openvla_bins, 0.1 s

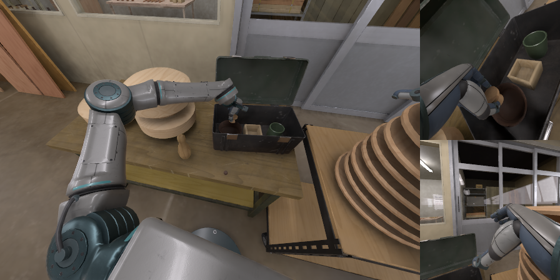R 384 -127 244, -25 -33 91, 63 -77 -10, 93, tips 15 -10 122, 21 103 119, 4 105 123, -13 105 119, -28 102 98. L 119 -117 699, -1 61 79, -55 66 -51, 13, tips 15 -21 122, 15 -66 123, 7 -32 70, -8 -28 65, -17 -31 57. Camera 643, 0 -62 -79

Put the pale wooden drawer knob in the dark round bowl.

128 128 128 128 128 128 255 128 128 128 128 128 128 128 128 128 128 128 128 128 128 128 130 135 140 128 128 128 1 128 128 128 128 128 128 128 128 128 128 128 128 128 128 128
